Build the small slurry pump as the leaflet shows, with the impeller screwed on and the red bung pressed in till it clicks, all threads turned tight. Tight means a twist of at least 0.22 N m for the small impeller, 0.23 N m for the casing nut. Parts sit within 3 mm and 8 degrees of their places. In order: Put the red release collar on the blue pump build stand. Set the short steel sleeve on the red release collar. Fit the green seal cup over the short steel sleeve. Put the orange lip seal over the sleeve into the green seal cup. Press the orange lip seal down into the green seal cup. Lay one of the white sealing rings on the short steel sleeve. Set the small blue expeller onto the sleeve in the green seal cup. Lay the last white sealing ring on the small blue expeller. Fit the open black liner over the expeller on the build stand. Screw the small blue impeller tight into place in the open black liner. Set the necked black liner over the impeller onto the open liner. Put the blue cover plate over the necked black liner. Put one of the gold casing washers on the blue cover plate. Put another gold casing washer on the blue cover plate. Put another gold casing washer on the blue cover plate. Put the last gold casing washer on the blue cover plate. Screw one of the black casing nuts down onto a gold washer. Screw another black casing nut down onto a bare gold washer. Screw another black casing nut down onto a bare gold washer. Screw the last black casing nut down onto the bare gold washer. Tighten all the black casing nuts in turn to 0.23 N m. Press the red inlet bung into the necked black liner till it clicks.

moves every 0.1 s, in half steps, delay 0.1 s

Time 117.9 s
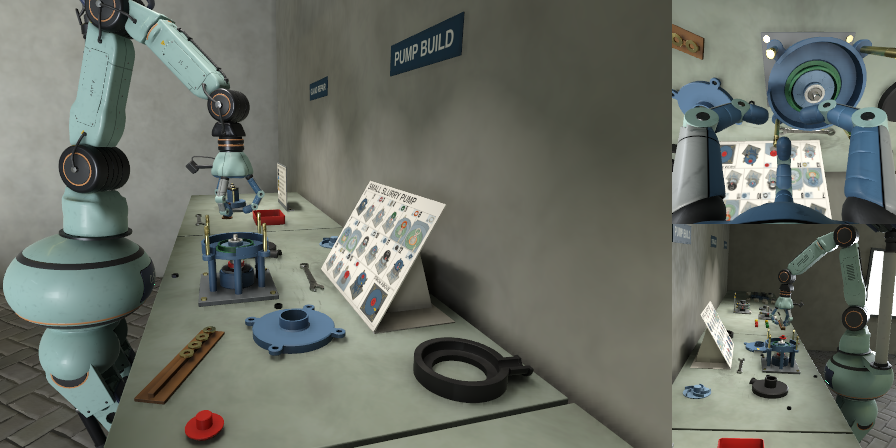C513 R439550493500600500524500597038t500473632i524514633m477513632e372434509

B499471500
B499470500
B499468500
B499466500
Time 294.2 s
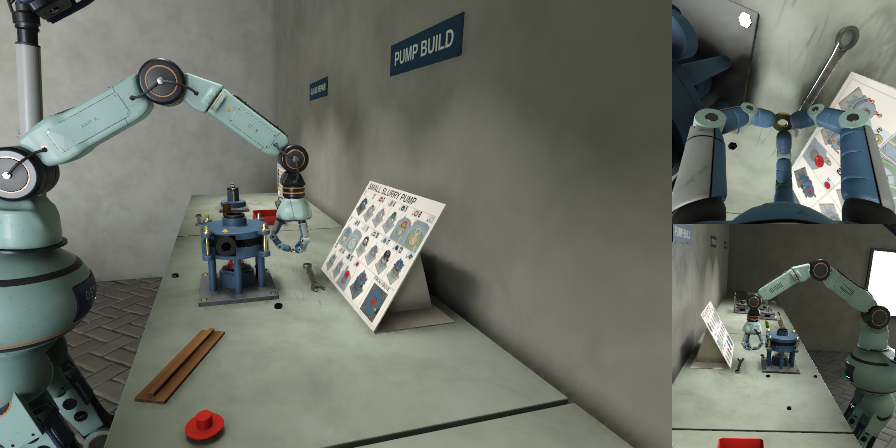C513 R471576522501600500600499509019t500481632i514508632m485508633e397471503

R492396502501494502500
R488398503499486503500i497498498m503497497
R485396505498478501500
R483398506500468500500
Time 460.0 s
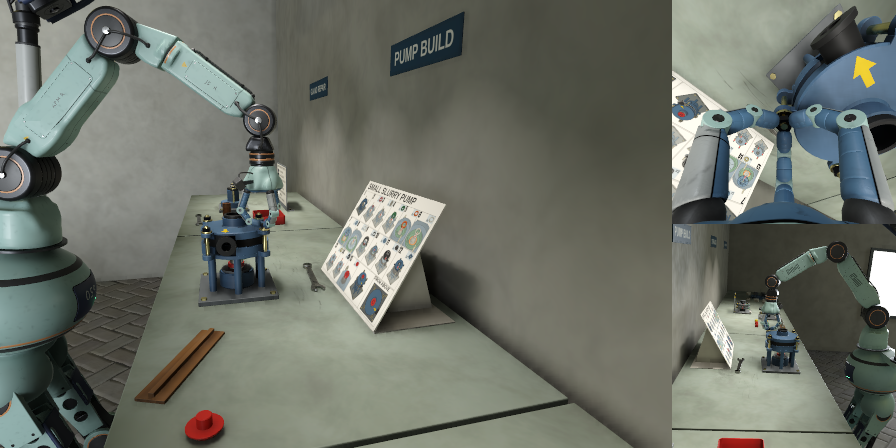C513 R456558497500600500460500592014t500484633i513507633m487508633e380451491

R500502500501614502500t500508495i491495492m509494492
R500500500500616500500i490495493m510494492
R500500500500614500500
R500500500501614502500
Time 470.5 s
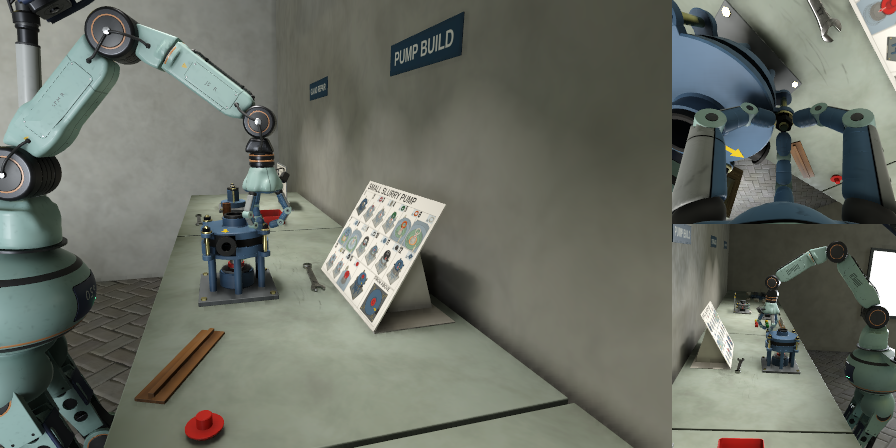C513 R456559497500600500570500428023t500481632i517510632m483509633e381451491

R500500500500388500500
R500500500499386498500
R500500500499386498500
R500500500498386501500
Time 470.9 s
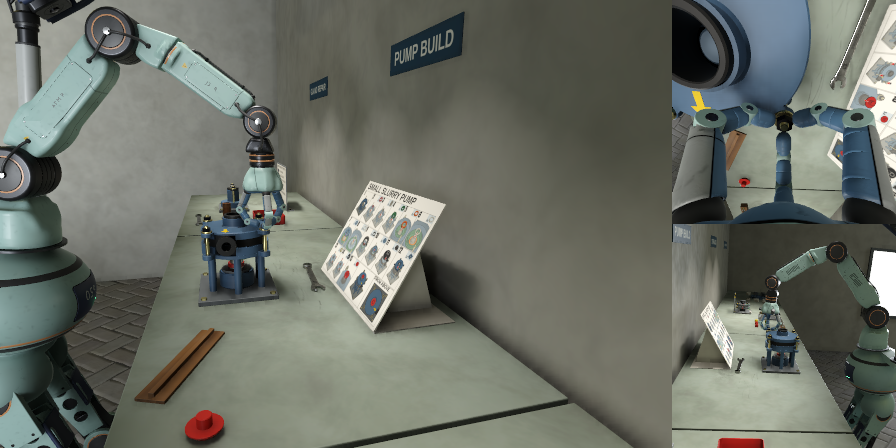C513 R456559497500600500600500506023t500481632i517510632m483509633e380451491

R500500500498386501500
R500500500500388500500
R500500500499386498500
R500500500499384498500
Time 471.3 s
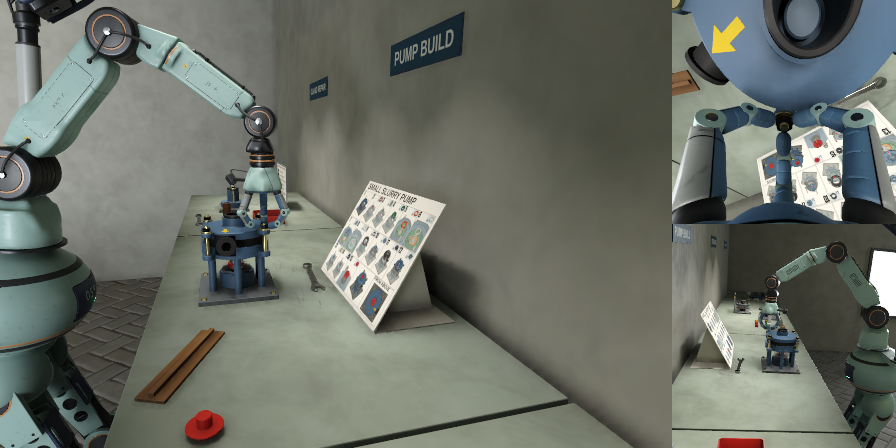C513 R456559497500600500569500572023t500481632i517510632m483509633e381452491

R500500500500386500500
R500500500500386500500
R500500500500388500500
R500500500499386498500
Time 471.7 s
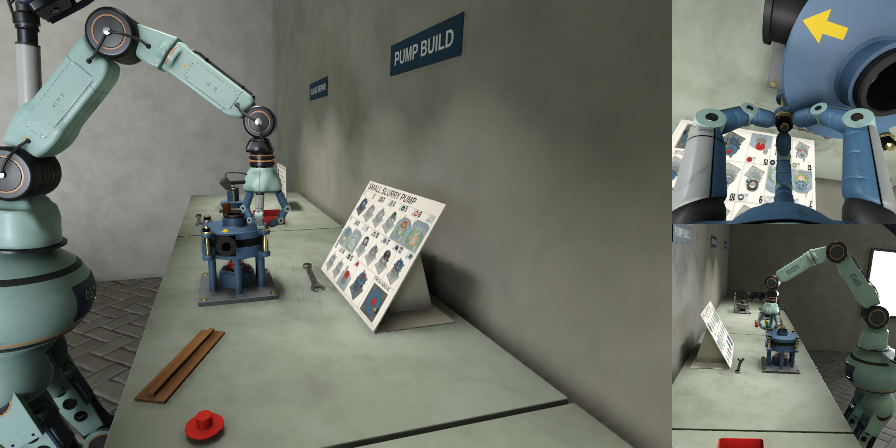C513 R456559497500600500478500598023t500481632i517510632m483509633e381452491

R500500500499396498500
R500500500500434500500
R500500500
hold
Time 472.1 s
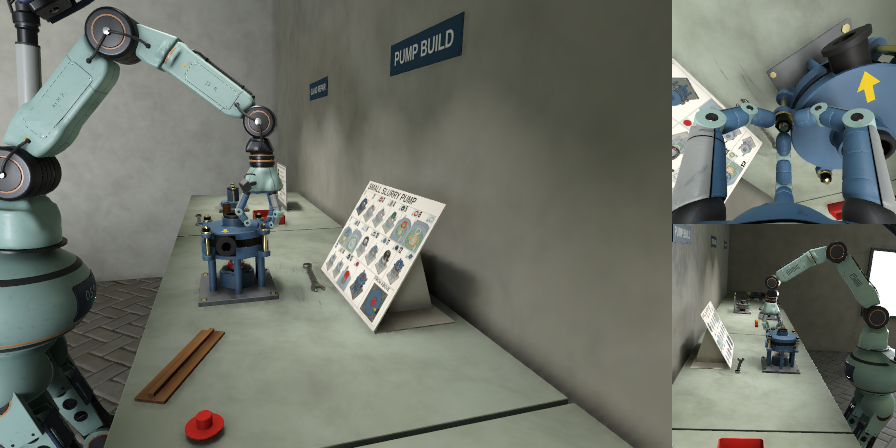C513 R456559497500600500426500568023t500481632i517510632m483509633e381452491

hold
Rt500505501i496498501m505498500
R500500500500504500500
R500500500500508500500t500505500i496498500
R500500500500520500500t500502500i495497500m505497500
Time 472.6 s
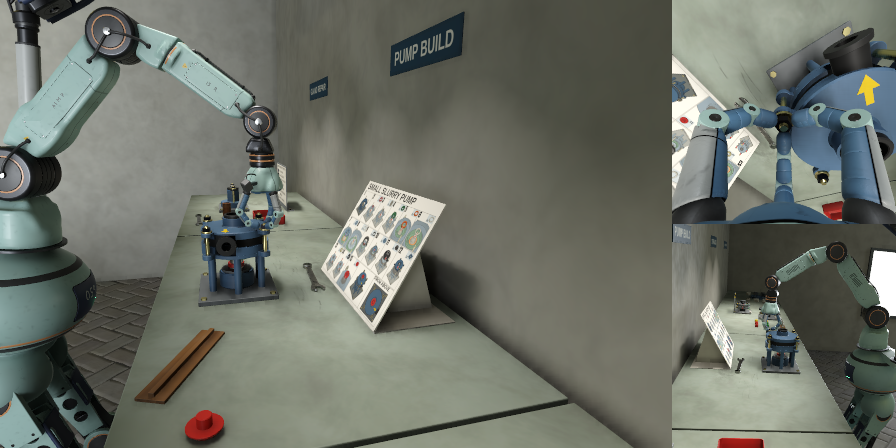C513 R456559497500600500427500569017t500484633i515508633m486508633e381452491

R500500500500556500500t500501498i497498498m503498498
R500500500500592500500t500504497i494497496m506496495
R500500500500610500500t500506495i492496493m508494492
R500500500500616500500t500507496m509494493
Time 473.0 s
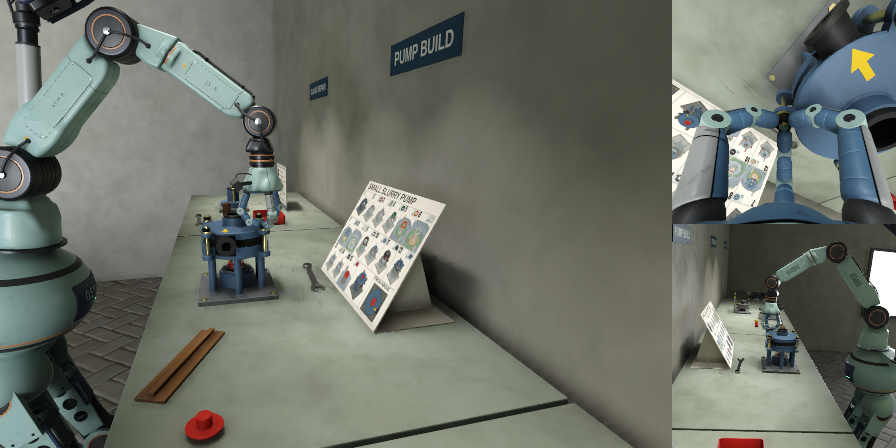C513 R456559497500600500470500595013t500485632i513507633m488508633e381451491

R500500500501612502500t500507496i491495493m509494493
R500500500501612502500t500507496i491495493m510494493
R500500500500612500500
R500500500500616500500
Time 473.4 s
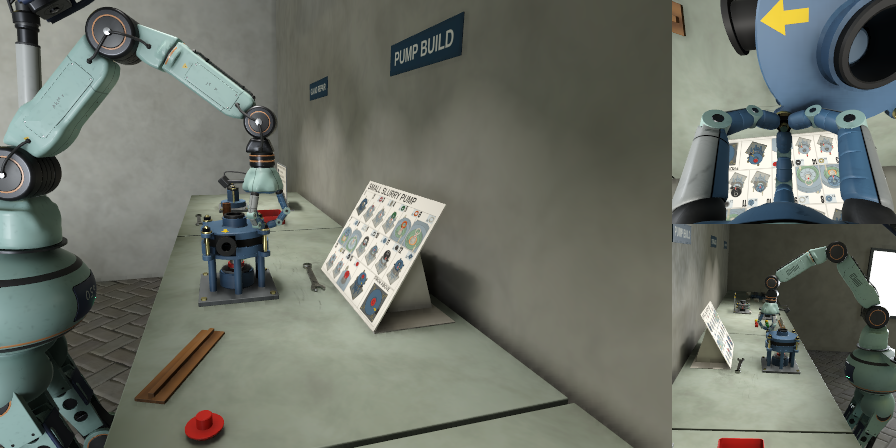C513 R456559497500600500553500585012t500486632i512507632m488507632e381452491

R500500500503614501500
R499500498503614501500
R499500498500612500500
R500500500500614500500
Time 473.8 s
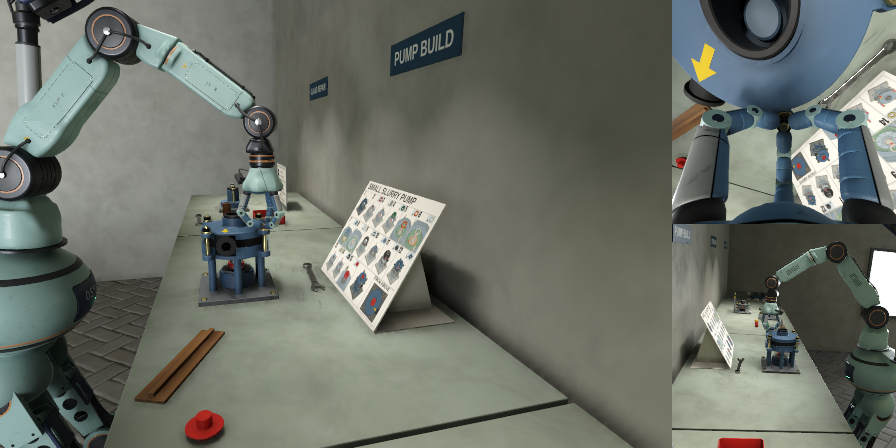C513 R456559497500600500599500516012t500486632i512507632m488507632e381452491

R500500500501616502500
R500500500501612502500
R499500498500612500500
R499500498500614500500
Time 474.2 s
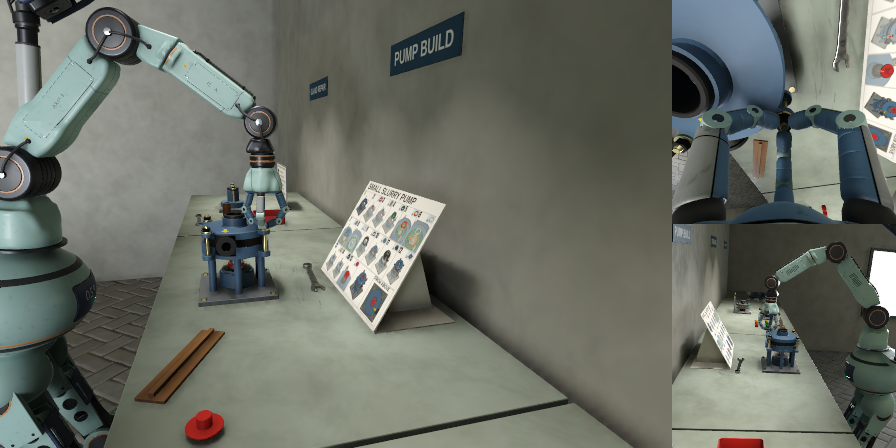C513 R456559497500600500582500443012t500486632i512507632m488507632e381452491

R499500498500616500500
R500500500500606500500
R500500500500566500500
Rt500506496i491496494m507493494
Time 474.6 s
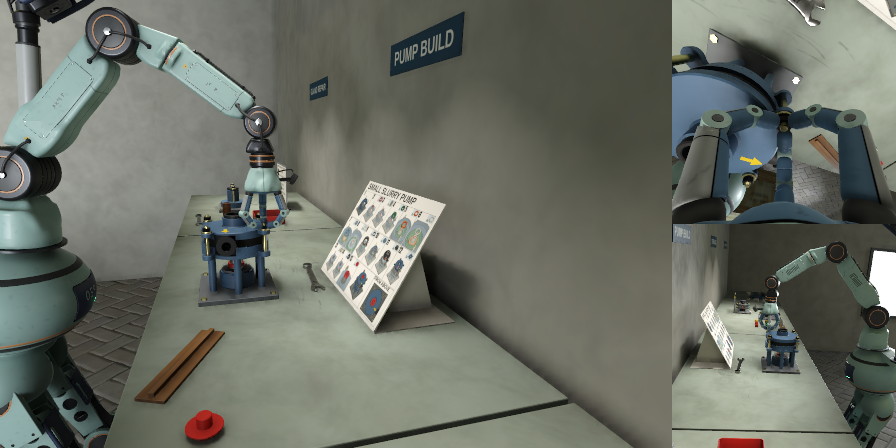C513 R456559497500600500507500400013t500486632i513506632m488508632e381452491

R500500500500504500500i490496493m508492493
Rt500507495i489496493
hold
Rt500510494i486494491m511490490
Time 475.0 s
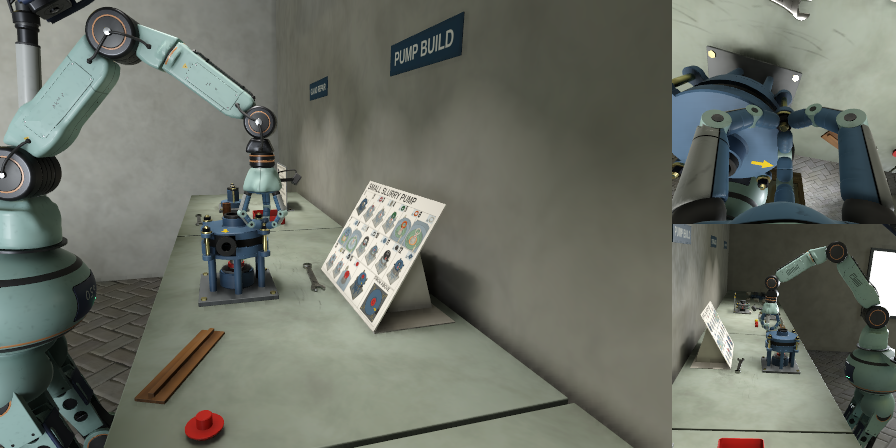C513 R456559497500600500503500400013t500486632i513506632m488508632e381452491

Rt500516488i478490481m520486480
R500500500500502500500t500521482i473486472m525483471
R500500500502514499500i473486472m526483471
R497498499502526499500t500521482
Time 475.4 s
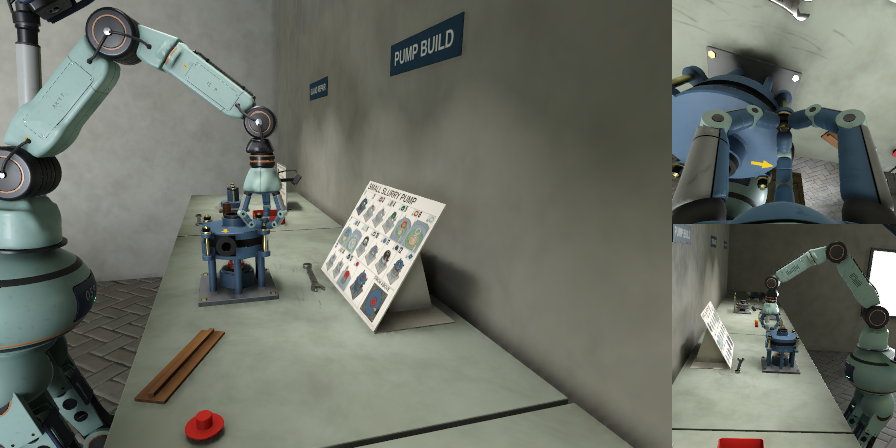C513 R456559497500600500502500400012t500486632i512507632m487507632e381452491

R497498499500530500500
R498498501500530500500
R498498501500532500500
R498498501500530500500
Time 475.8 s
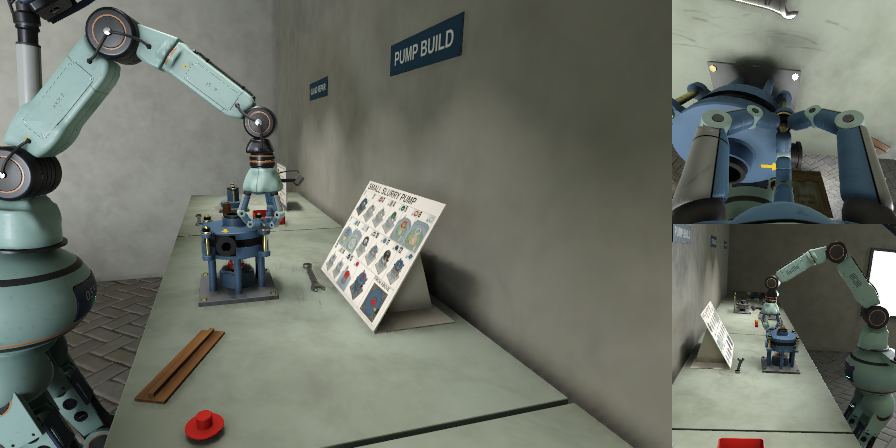C513 R456559497500600500480500402012t500486632i511507632m487507632e381452491

R498498501500524500500
R498498501500516500500
R498498501500512500500
R498498501500512500500
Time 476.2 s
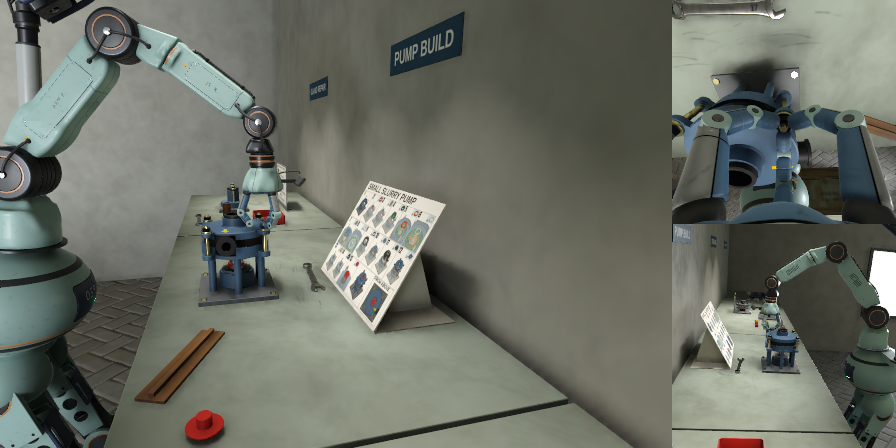C513 R456559497500600500466500406012t500486632i512507632m488507632e381452491

R498500501500512500500
R498500501500512500500
R498500501500512500500
R500500500500496500500
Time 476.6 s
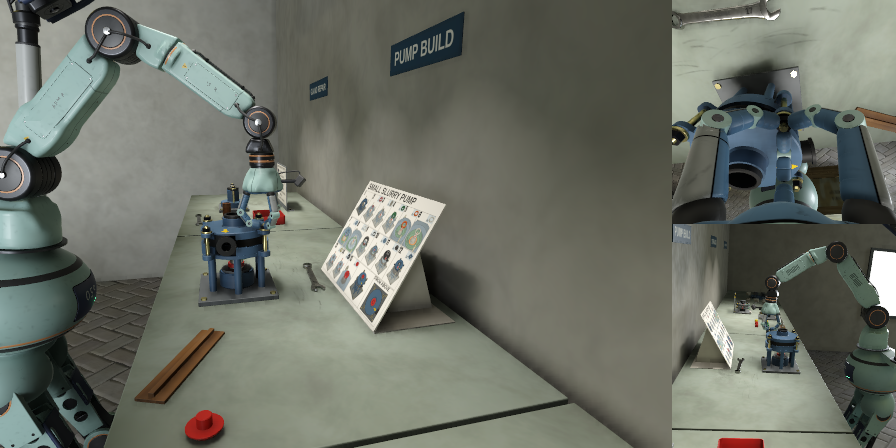C513 R456559497500600500459500409012t500486632i512507632m488507632e381451491

hold
hold
hold
hold
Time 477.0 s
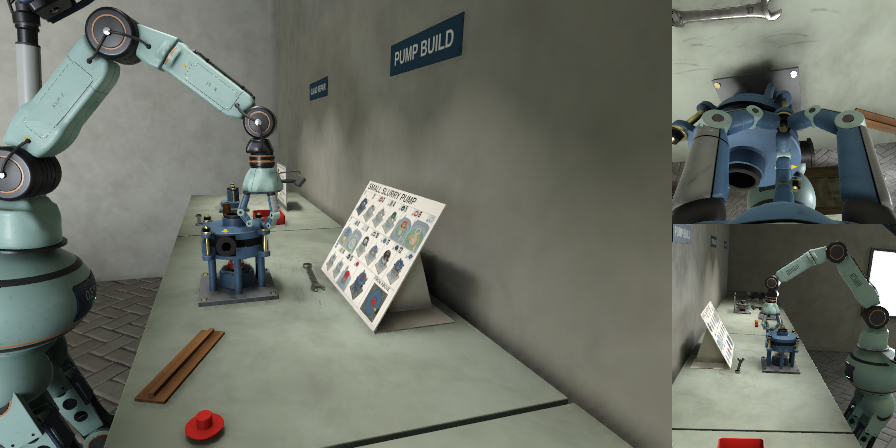C513 R456559497500600500463500407012t500486632i511507632m487507632e381452491

Rt500514490i483490485m518489484
Rt500502499i496498498m504498498
Rt500498500i501501500m499501500
R498500501500502500500t500496500i503502500m497502500
Rt500493500i507504500m494504500
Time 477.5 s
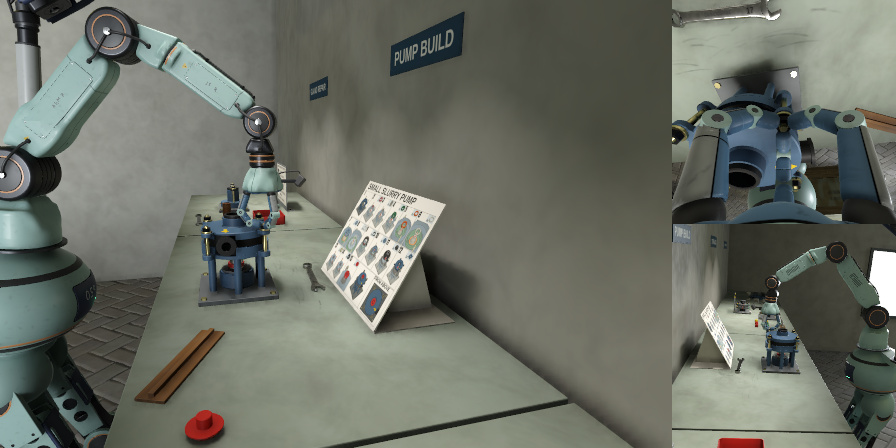C513 R456559497500600500462500408014t500485632i512507632m487507633e381451491

R500500500t500493500i507504500m493504500
Rt500496500m496502500
Ri502501500
hold
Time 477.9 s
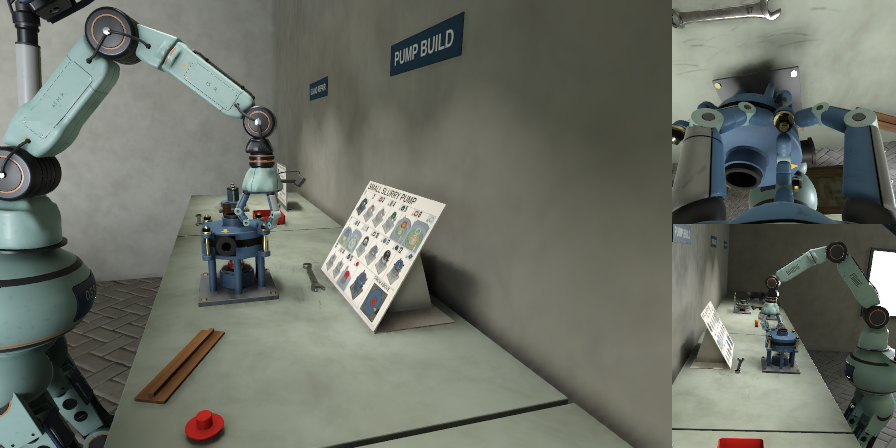C513 R456559497500600500461500408028t500478632i519511632m481511632e381451491

hold
R500496500
R500492500
R500486500
R500478500
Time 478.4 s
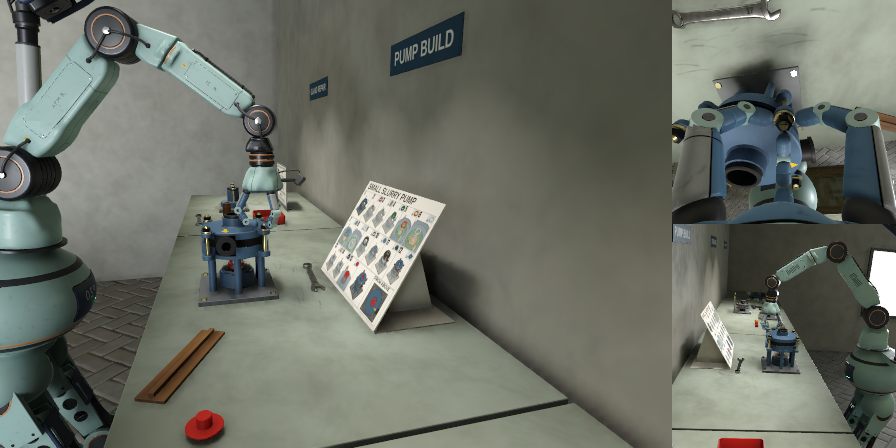C513 R456558497500600500461500408028t500478632i519511632m481511632e380451491

R498470505500488500500
R493460519500454500500
R489458534500426500500
R485468549500412500500
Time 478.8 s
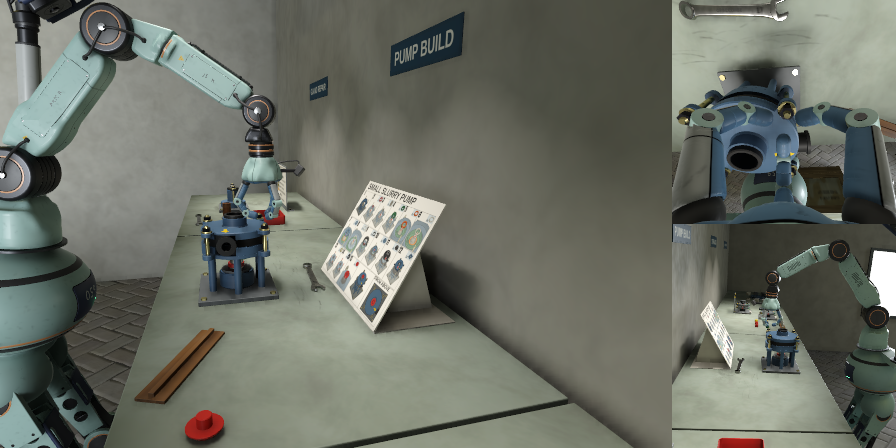C513 R455551499500600500483500401028t500478632i519511632m481511632e376448492

R483480559500408500500
R484492560500410500500
R482498561500408500500
R482504561500408500500
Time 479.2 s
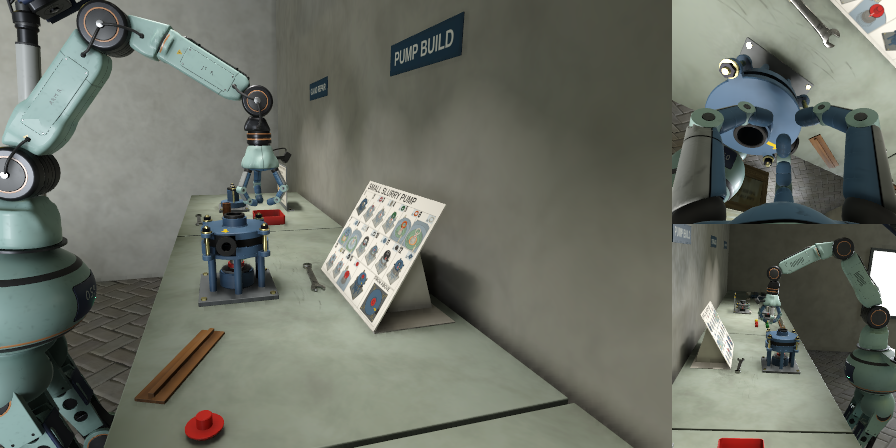C513 R451547512500600500550500413028t500478632i519511632m481511632e374447496

R482510561500408500500
R483516559500410500500
R485524553500416500500
R489536538500432500500
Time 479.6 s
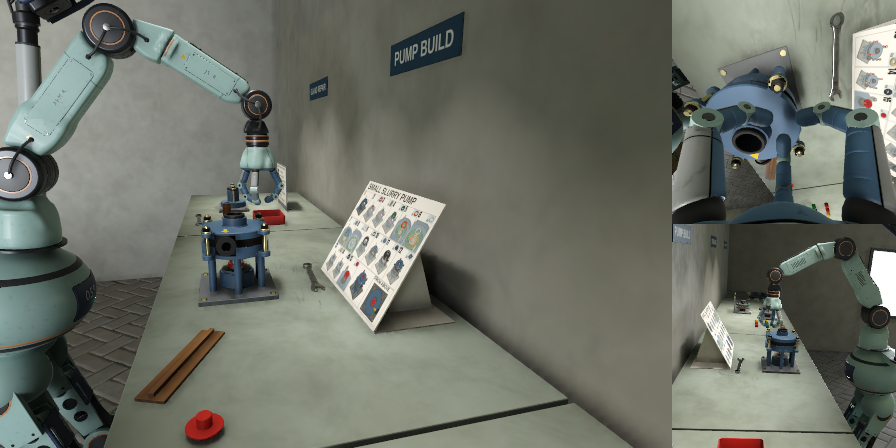C513 R448550525500600500594500465028t500478632i519511632m481511632e374448501

R493540523500454500500
R498532510500478500500
R499524503
R500516500
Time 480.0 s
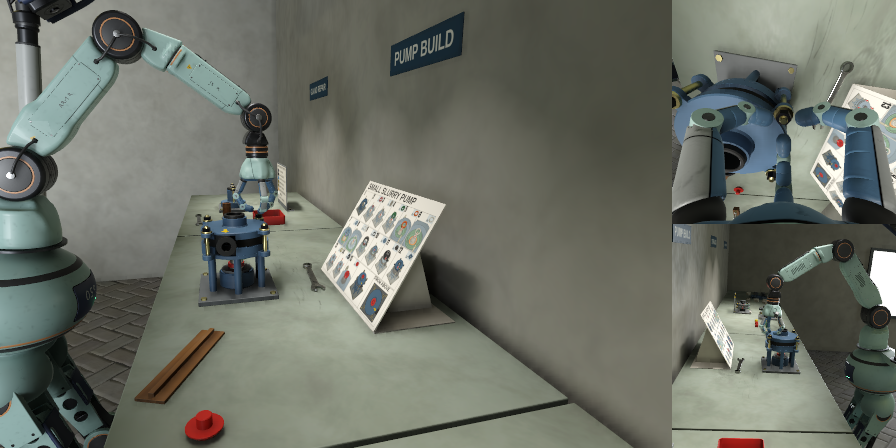C513 R447557530500600499600500494028t500478632i519511632m481511632e376450504

R500510500
hold
R499502498
hold
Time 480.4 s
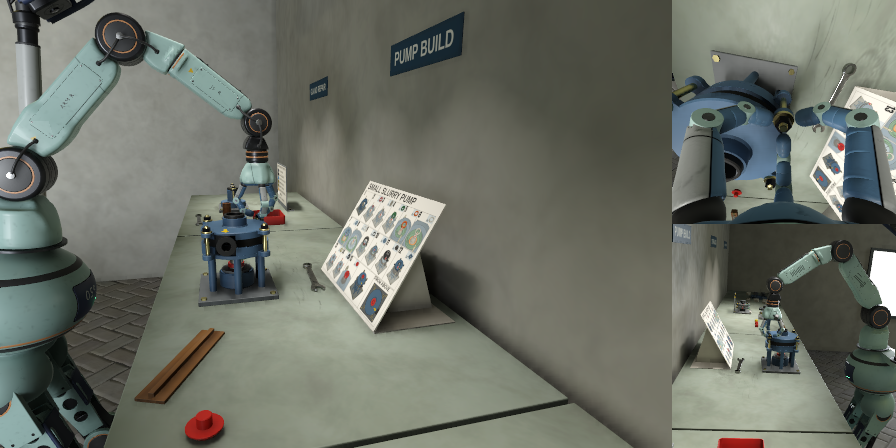C513 R446559530500600499600500493028t500478632i519511632m481511632e376451504

hold
Rt500505500i496498500m504498500
hold
Rt500505500i496498500m504498500
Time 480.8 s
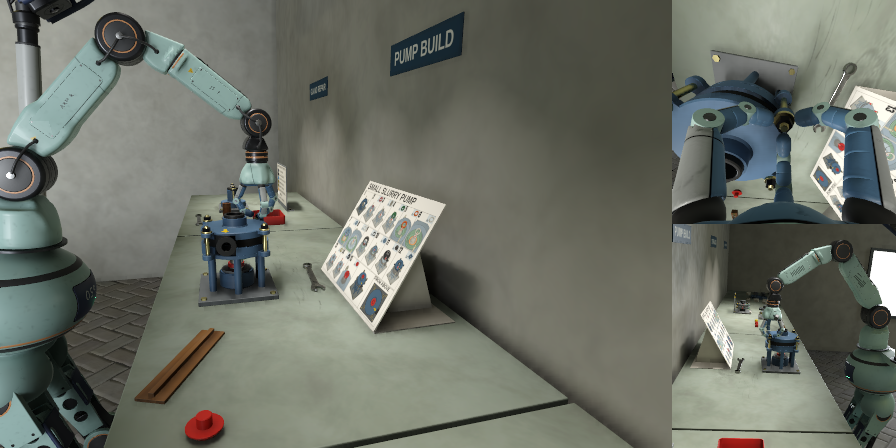C513 R446559530500600500600500493022t500482632i517510632m483509633e376451504

Rt500504500i496497500m504498500
Rt500503500i496497500m504498500
Rt500503500i496497500m504498500
Rt500504500i496498500m501500500
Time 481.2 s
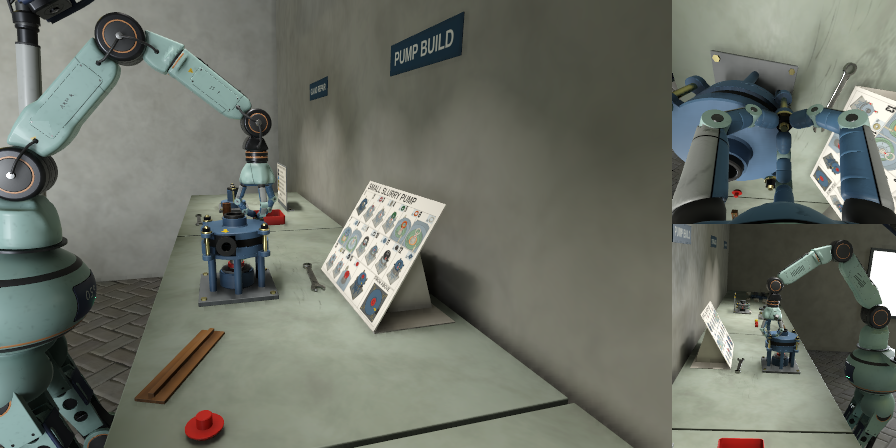C513 R446559529500600500600500493014t500485633i513507633m486508633e376451504

Rt500505496i491495494m509495494
Rt500513490i481489483m519489483
Rt500515488i479488480m522487480
R500500500500504500500i480489481m521488481
R501500502500514500500t500514489
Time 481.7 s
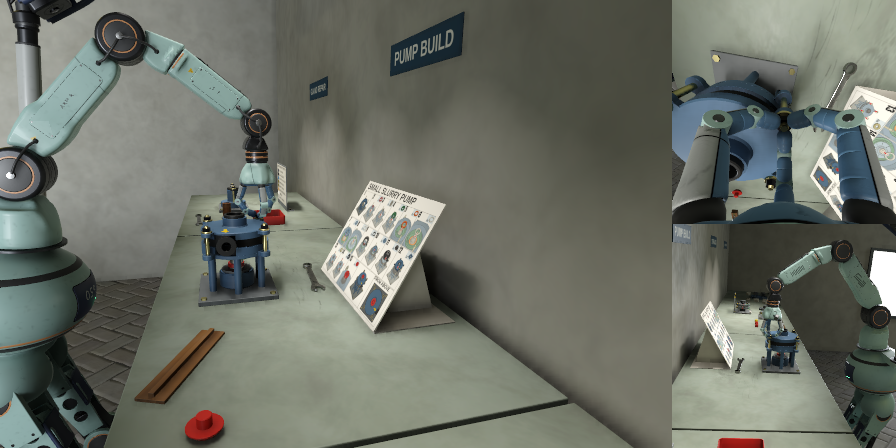C513 R446559529500600500600500493011t500487632i512506632m488508632e376451504

R501500502500524500500
R501500502502528499500t500515488i478489479m521486480
R501500502502530499500
R501500502500528500500t500516487i477489478m522486478
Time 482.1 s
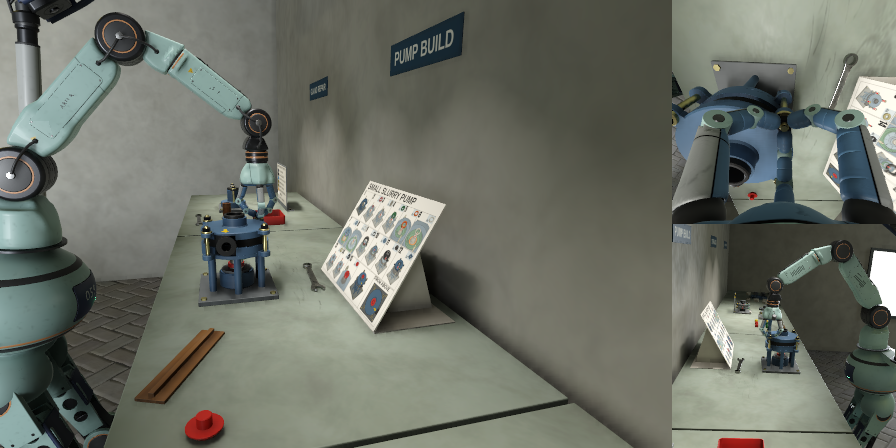C513 R446559529500600500597500475011t500487632i512506632m488508632e376450504

R501500502500528500500t500518485i475487474m524484475
R501500502500528500500t500520483i473486471m526483471
R501500502500528500500
R501500502500530500500
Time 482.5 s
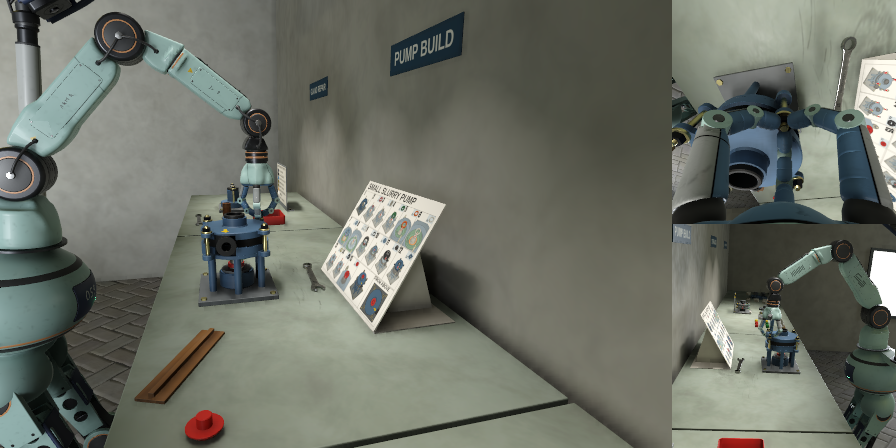C513 R446559529500600500590500455011t500487632i512506632m488508632e376451504

R501500502500530500500
R501500502500528500500
R501500502500526500500
R500500500500520500500
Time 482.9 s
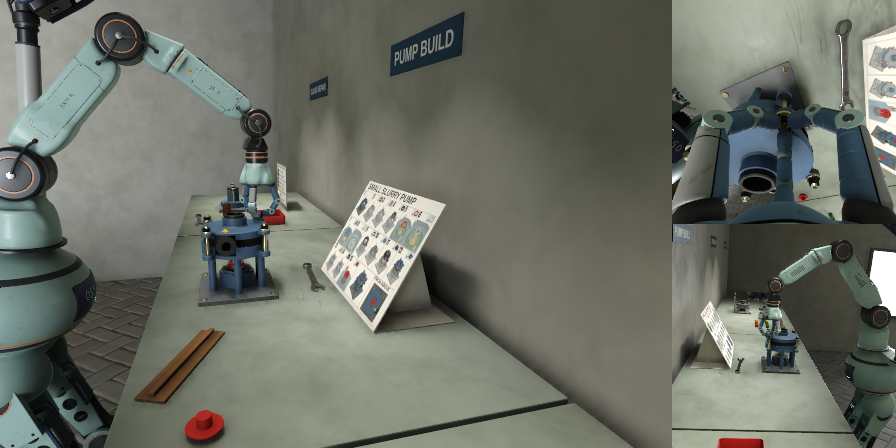C513 R446559529500600500580500440011t500487632i512506632m488508632e376451504

R500500500500514500500
R501500502500510500500i472487470
R501500502500510500500
R501500502500512500500
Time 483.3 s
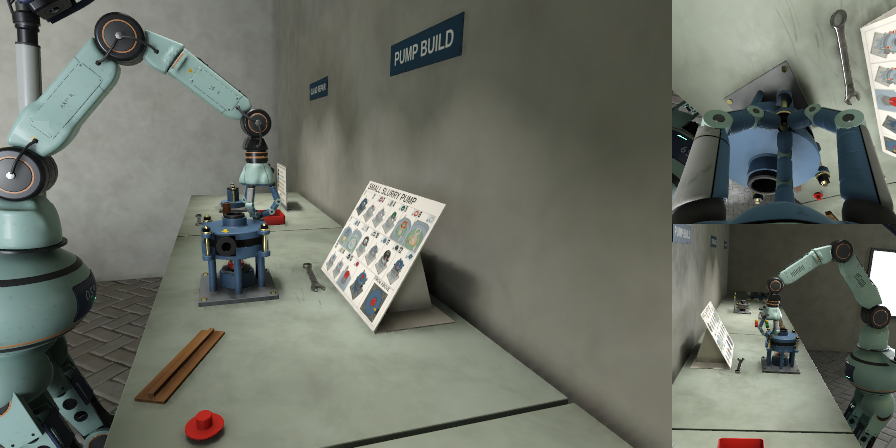C513 R446559530500600500572500431012t500487632i512506632m488508632e376451504

R500500500500512500500
R500500500500510500500
R500500500500510500500
R501500502500512500500
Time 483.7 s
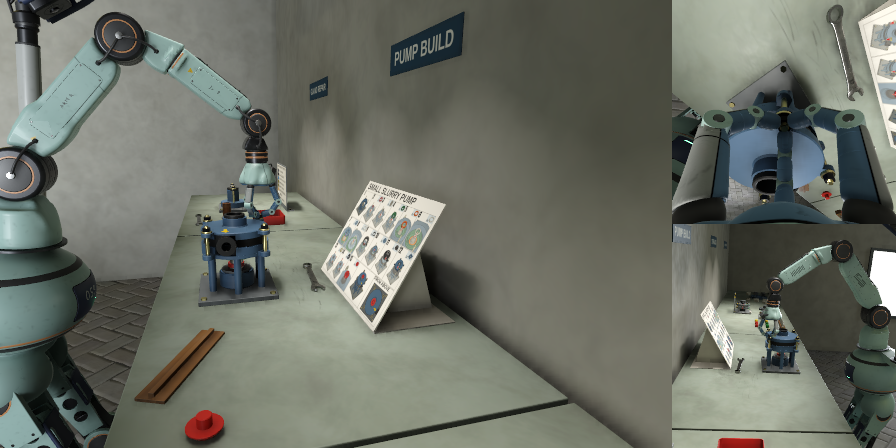C513 R446559530500600500567500426012t500487632i513506632m488508632e376450504

R500500500500498500500
hold
hold
hold
